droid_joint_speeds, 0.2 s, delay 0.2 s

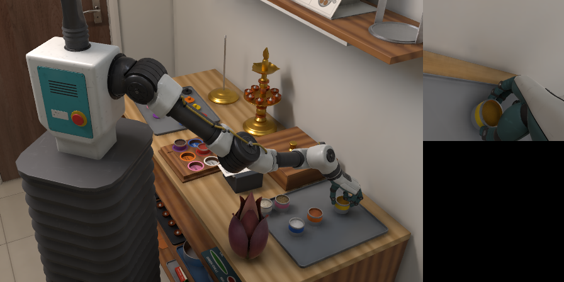R joints 6 50 47 21 -44 60, 301 -762 840, 0 0 -100, 27 -96 0, 43, tips 15 16 124, 24 74 125, 6 74 125, -10 40 62, -21 40 56. Torso joints 447. Base. Camera -1039 -701 1924, 79 25 -56, 31 -95 2

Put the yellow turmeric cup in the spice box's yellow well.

[-0.71, 0.57, 0.97, 0.43, -0.29, 0.44, 0.71, 0.000, 0.000, 0.000, 0.000, 0.000, 0.000, 0.000, 0.000, 0.000, 0.000, 0.005, -0.009, -0.002, 0.005, -0.009, 0.000, 0.000, 0.000, 0.00]
